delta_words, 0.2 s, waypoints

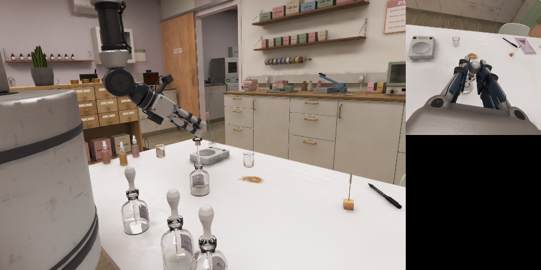R -31 161 786, 74 57 36, 44 0 -90, 23. Camera 383, -1 23 97, 100 5 0

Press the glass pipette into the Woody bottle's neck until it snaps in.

R down 52 tipaway 0 close 8
